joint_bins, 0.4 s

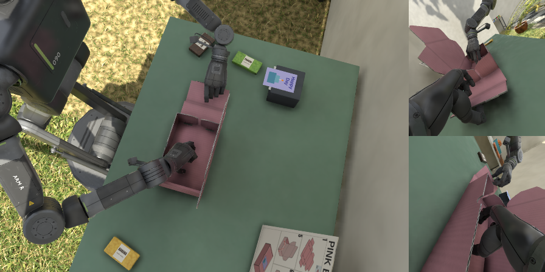R joints 32 40 -61 95 65 -38 -54, 431 -104 18, 35 3 -94, 8 100 6, 56, tips 11 11 123, 23 80 125, 7 83 125, -9 40 65, -21 39 59. L joints 33 40 -52 73 116 -58 -88, 432 151 36, 2 -38 -92, -10 92 -38, 29, tips 16 -16 107, 16 -77 108, 6 -43 74, -10 -40 66, -22 -39 59. Torso joints 378. Base. Camera 544 -383 1153, -7 32 -94, 96 29 3

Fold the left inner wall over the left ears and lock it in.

128 128 128 128 128 128 128 155 128 128 128 128 128 128 128 128 128 128 128 128 128 128 128 165 130 95 180 82 149 218 75 128 128 128 128 128 128 128 128 128 128 128 128 128 128 128 128 128 128 128
